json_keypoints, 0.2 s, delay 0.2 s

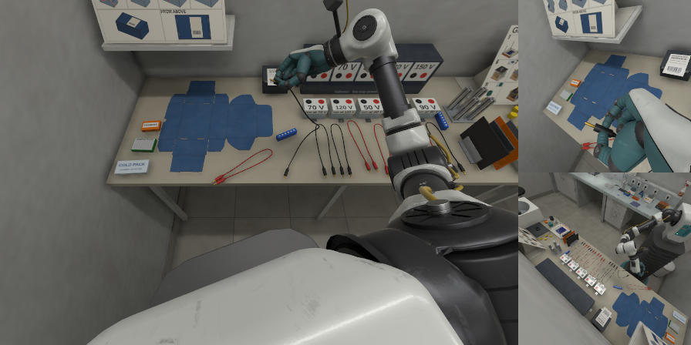R 482 -234 334, -20 80 -57, 95 2 -31, 0, tips 18 35 107, 19 55 108, 7 45 61, -11 44 55, -22 43 50. Base. Head -20 60. Camera 55 -28 714, 46 -17 -87, -34 -94 0
{"arm": {"points": [506.2, -330.2, 401.9, 472.9, -234.5, 336.9, 491.9, -234.1, 330.7], "thumb": [18.3, 34.9, 106.5], "index": [18.7, 54.6, 108.0], "middle": [6.5, 45.2, 61.4], "ring": [-10.6, 43.6, 54.9], "little": [-22.4, 42.5, 50.1]}, "base": [0.0, 0.0, 0.000], "head": [-0.350, 1.051]}

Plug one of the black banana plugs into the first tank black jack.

{"arm": {"points": [501.9, -329.5, 403.9, 468.8, -233.8, 338.8, 487.9, -233.4, 332.7], "thumb": [19.4, 48.1, 99.5], "index": [22.7, 39.6, 97.0], "middle": [6.5, 45.8, 61.5], "ring": [-10.8, 43.6, 54.8], "little": [-21.9, 42.6, 50.2]}, "base": [20.1, -6.3, 0.000]}
